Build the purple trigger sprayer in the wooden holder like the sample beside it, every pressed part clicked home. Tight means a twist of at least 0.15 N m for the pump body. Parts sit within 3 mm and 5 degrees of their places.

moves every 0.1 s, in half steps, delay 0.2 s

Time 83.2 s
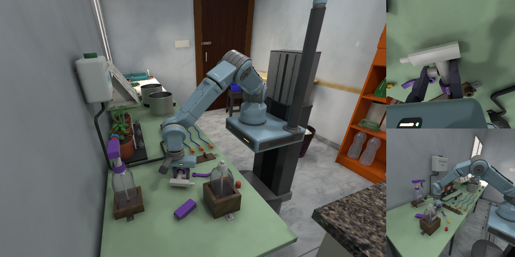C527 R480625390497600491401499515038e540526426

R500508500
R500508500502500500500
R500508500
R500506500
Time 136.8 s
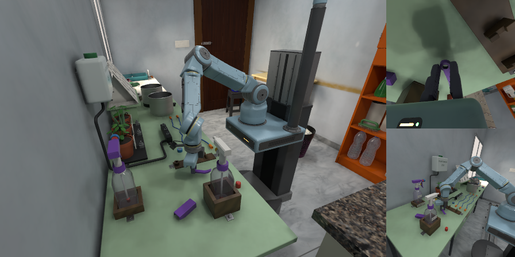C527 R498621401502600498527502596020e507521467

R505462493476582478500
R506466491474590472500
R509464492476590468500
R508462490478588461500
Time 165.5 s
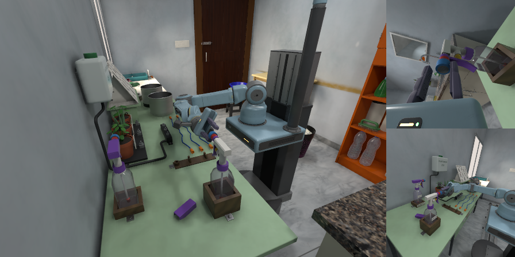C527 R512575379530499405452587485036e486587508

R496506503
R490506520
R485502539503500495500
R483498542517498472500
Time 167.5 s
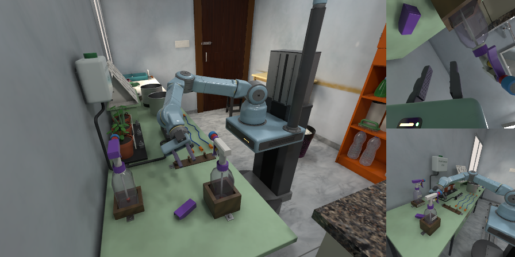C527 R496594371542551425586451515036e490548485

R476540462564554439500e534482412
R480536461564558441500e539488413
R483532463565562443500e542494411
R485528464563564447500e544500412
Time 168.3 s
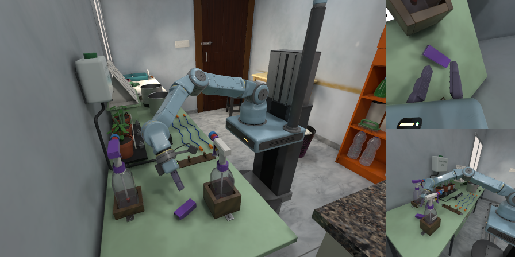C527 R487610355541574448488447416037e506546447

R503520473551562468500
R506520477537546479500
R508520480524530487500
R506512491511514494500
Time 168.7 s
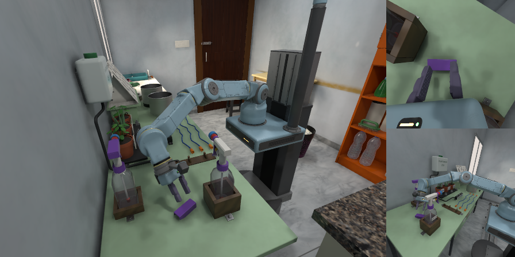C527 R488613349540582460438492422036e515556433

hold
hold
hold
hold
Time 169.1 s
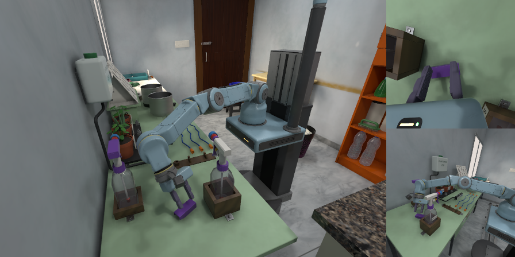C527 R489616347540584463431501428036e517559431

hold
R498500500
hold
R498500500
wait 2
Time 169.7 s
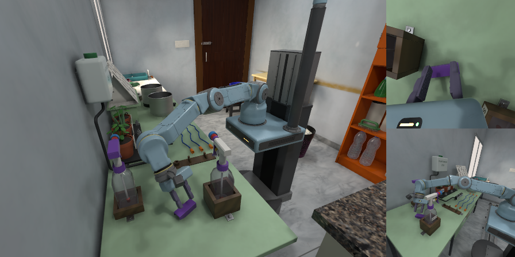C527 R489615347540584463431501427036e517560431

hold
R507518493500502500500
R512534488
R515542485500502500500
R512538488500504500500
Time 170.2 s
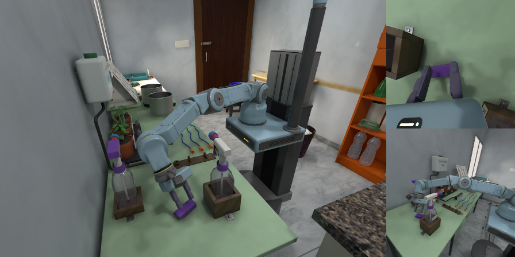C527 R489618347540584462431501428036e517562430

R510532488
R507526493
R503516504
R493506516498502502500
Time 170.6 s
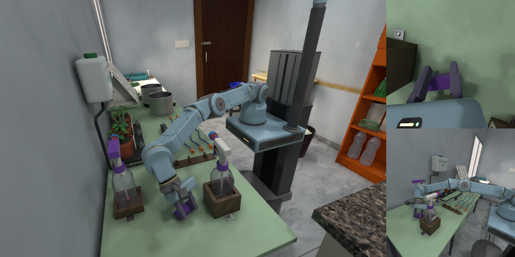C527 R492626344539584462429501429036e519566428

R485500529
R481500540500500500500
R476500547
R475500552
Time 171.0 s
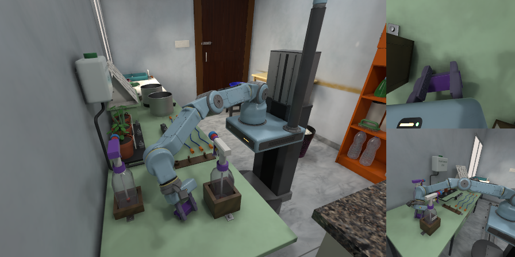C527 R490627348538584461429500430036e514559434

R474500554
R474500554
R478500545
R480498536
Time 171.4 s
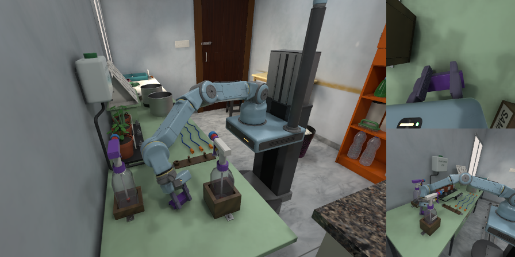C527 R485627359538584461429500430036e509552442

R490500522
hold
hold
R500500498
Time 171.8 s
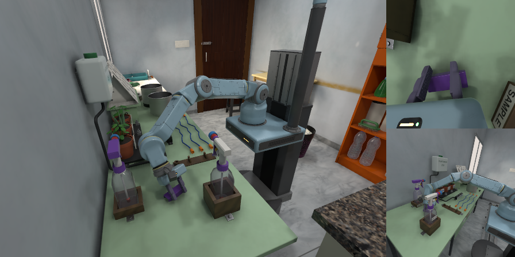C527 R482627366538584461429500430037e506549446

R498498500
R494478503
R491458506500498502500
R485452507498482513500
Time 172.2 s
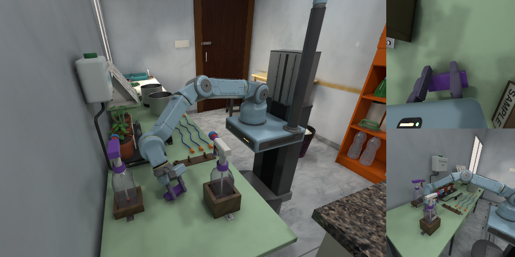C527 R481625366538584461429500430036e507549446

R479456506495464525505
R473464509493444538500
R472472515494428546500
R482486522498420545500e509482496
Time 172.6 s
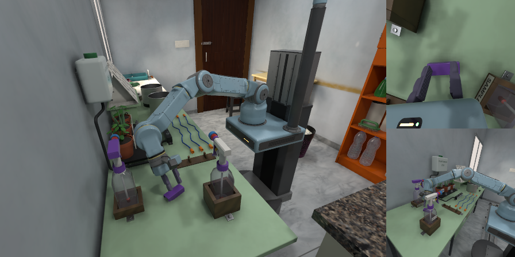C527 R477616368532589468450487414042e508544446

R492494524502418542500e512476500
R508504519506414542500e519470494
R524508510507416537500
R533510502510420531500
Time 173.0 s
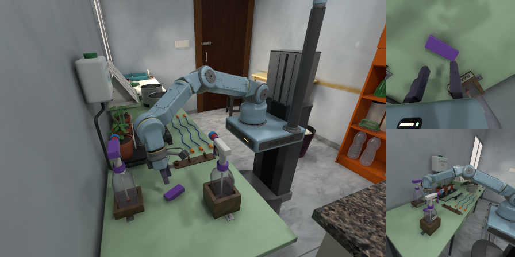C527 R475614372516597484515482403042e511539445

R532508496513428524500
R527506491512446518500
R519504490508464511500
R509502496505484505500
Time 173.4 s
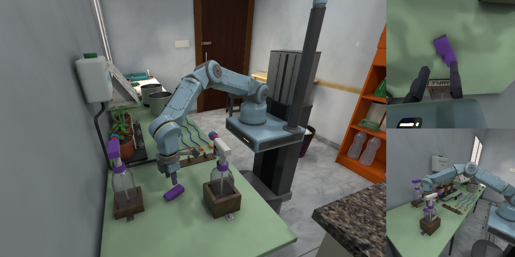C527 R482616372502600497565497424041e517534440

hold
R500500500500500500500
hold
R500504500
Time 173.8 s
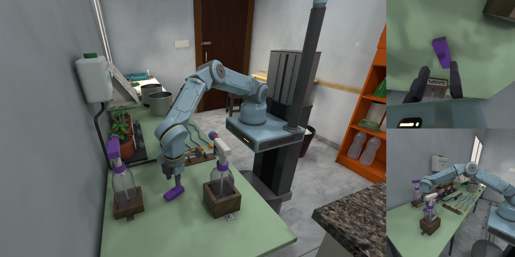C527 R483616371500600500571500429041e519534439

R502518500502500500500
R500536498
R500542498
R500540500
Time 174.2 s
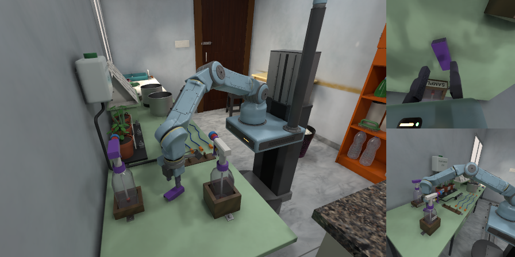C527 R483620371500600500571500429041e518537438

R500534500
R500530500
R498518502
R497504505
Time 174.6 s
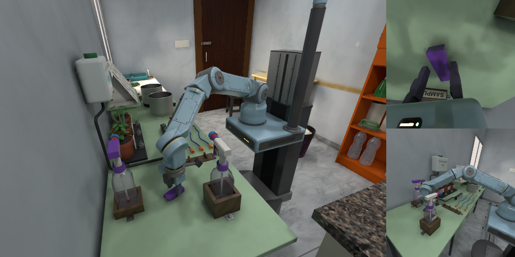C527 R483628371500600500571500429041e517541436

hold
hold
R500500498500500500460
hold
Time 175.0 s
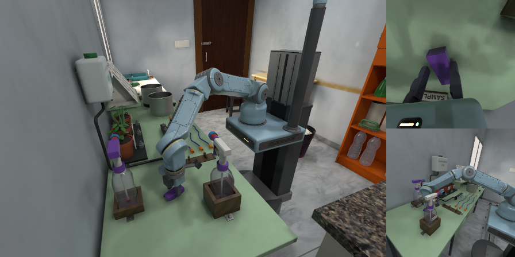C527 R482628372500600500571500429041e517541437

hold
hold
hold
hold
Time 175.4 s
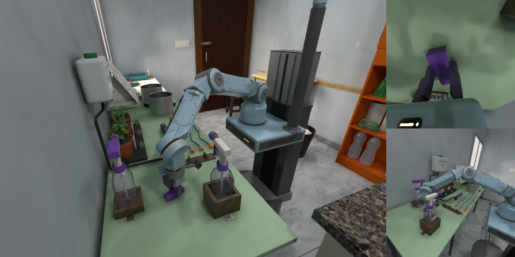C527 R482628371500600500571500429029e517542437

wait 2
R500476502
R498452502500502500500
R489428504500514500500
R475420507502530500500
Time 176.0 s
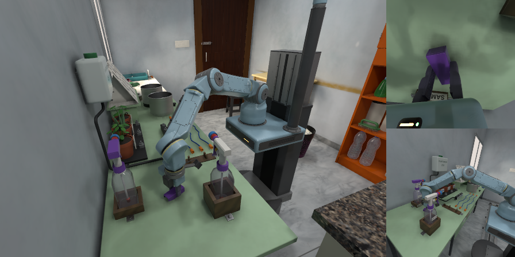C527 R482625371500600500570500429029e518538438

R460404514500556500500
R455396521500576500500
R467388529500586500500
R489384530500588500500e517440525
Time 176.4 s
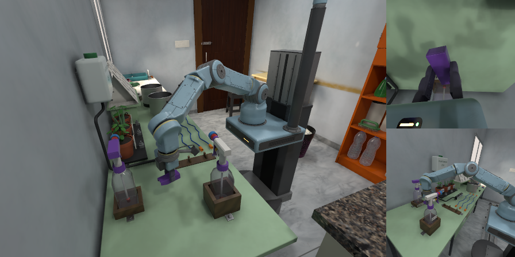C527 R476606374500600500545500411029e519531440

R523386526500586500500e531426525
R552398517502584500500e549422521
R580410501502580500500
R593424488500574500500
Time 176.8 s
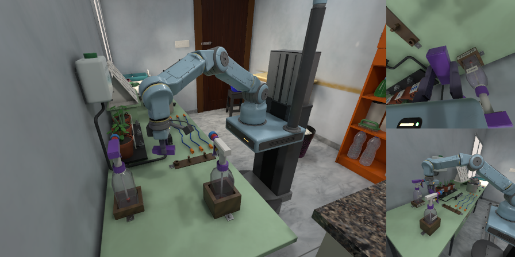C527 R476581380500600500481500402029e527515445

R601438473500568500500
R604446460502566500500
R600458447502566498500
R592470440500566500500
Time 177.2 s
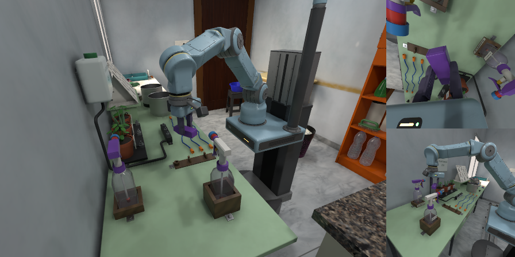C527 R497565375500600500432500426029e542504444

R574490441500554500500
R552508452500538500500
R525522471500522500500
R508524490
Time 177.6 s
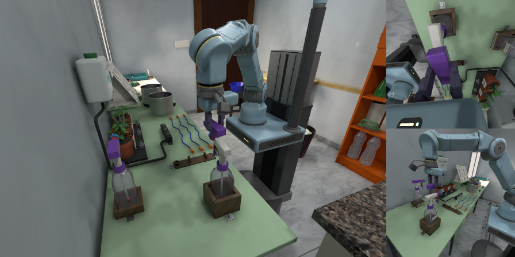C527 R515560363500600500407500462029e551506436

R500516500
hold
hold
hold
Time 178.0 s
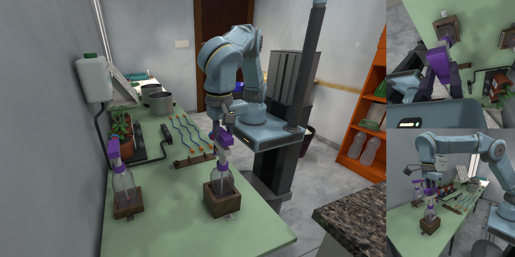C527 R517564361500600500405500468029e552507435

R500504500500502498500
R500508500
R500510500498502500500
R502508500498502500500
R502506500
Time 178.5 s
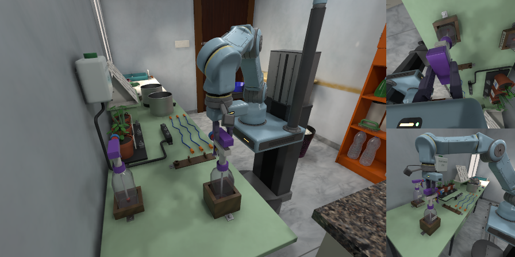C527 R517565361501600500405501469029e551507435

R500508500500502498500
R500510500
R500510500
R500510500
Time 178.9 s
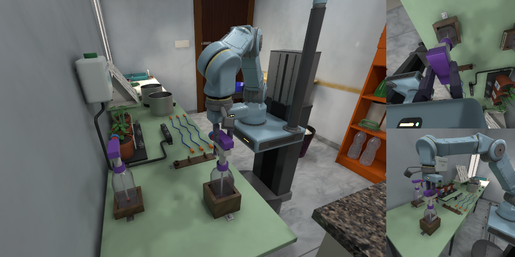C527 R517567361501600499405501470029e551507435

R500508500
R500510500
R500510500
R500510500
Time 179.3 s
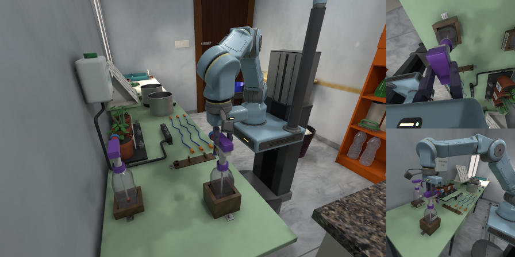C527 R517569360502600499405501470029e551507435

R500508500
R500508500
R500506500
R500506500
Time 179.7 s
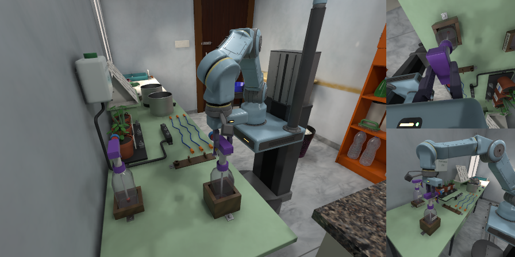C527 R517571360502600499405501470029e551508435

R500506500
R500508500
R500510500
R500512500
R500516500
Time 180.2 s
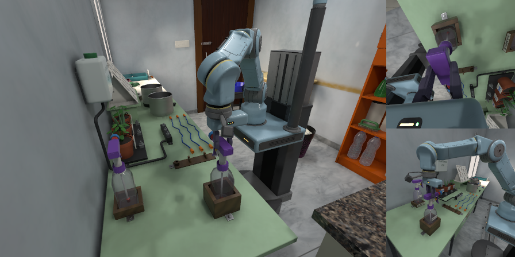C527 R517572361501600499405501470029e551507435

R500518500
R500520500
R500522500
R500524500
R500502498500500500500
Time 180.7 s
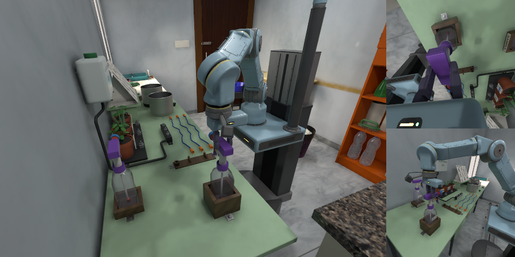C527 R517572361501600498405501470029e551507435

hold
R500500500500500500500
hold
hold
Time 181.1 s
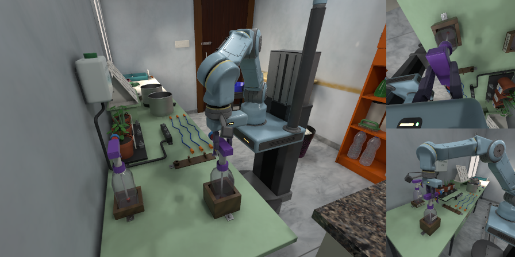C527 R517572360501600498405501470029e551508435

hold
R500500502502500500500
R502502502502500500510
hold
hold
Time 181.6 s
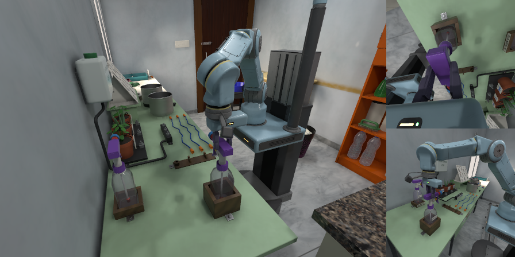C527 R517572361501600499405501470032e551508435

hold
hold
R496500499
R493496497
R493476497
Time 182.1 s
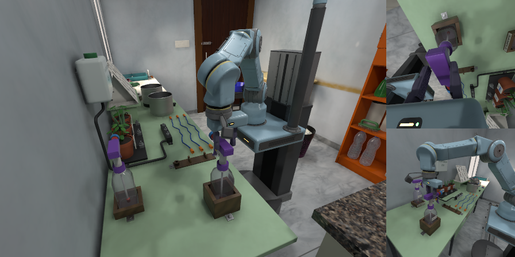C527 R517572361502600499405501470039e551508434

R498450500
R500430500
R500422500500500500533
R500436500
